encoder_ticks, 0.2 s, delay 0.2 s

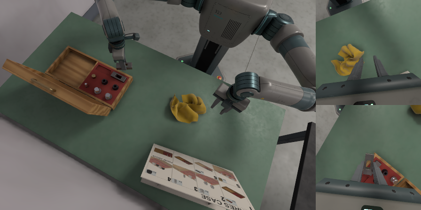R joints 102 60 -86 105 -80 102 -74, 561 -383 116, -1 1 -100, 86 50 0, 32. L joints 104 34 -86 105 104 -98 62, 568 146 141, 0 0 -100, 18 98 0, 40. Torso joints 556. Base. Camera 940 -21 900, -32 -12 -94, -46 89 4
3208,2735,1064,3241,1135,3205,1201,32,3232,2438,1070,3241,3234,930,2753,40,556,0,0,2048

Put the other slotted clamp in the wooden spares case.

3211,2763,1029,3043,1083,3203,1294,0,3231,2438,1069,3242,3233,931,2753,40,558,0,0,2048
